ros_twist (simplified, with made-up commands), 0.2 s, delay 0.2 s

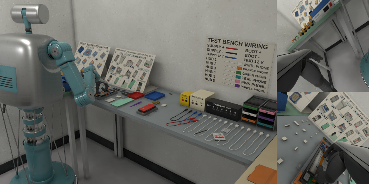R 406 -275 818, 1 0 -100, 96 -28 1, 19, tips 17 23 107, 17 70 107, 6 44 75. L 80 306 720, 0 0 -100, -100 -1 0, 96, tips 15 12 123, 21 -106 124, 4 -106 125. Base. Camera -1157 -1361 1543, 83 42 -36, 45 -89 -1

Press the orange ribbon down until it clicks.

right_twist: {linear: {x: 0.000, y: 0.000, z: 0.000}, angular: {x: 0.00, y: 0.00, z: 0.00}}
right_gripper: {position: 0.019}
right_thumb: {thumb_x: 0.000, thumb_y: 0.000, thumb_z: 0.000}
right_index: {index_x: 0.000, index_y: 0.000, index_z: 0.000}
right_middle: {middle_x: 0.000, middle_y: 0.000, middle_z: 0.000}
left_twist: {linear: {x: 0.000, y: 0.000, z: 0.000}, angular: {x: 0.00, y: 0.00, z: 0.00}}
left_gripper: {position: 0.096}
left_thumb: {thumb_x: 0.000, thumb_y: 0.000, thumb_z: 0.000}
left_index: {index_x: 0.000, index_y: 0.000, index_z: 0.000}
left_middle: {middle_x: 0.000, middle_y: 0.000, middle_z: 0.000}
cmd_vel: {linear: {x: 0.000, y: 0.000}, angular: {z: 0.00}}
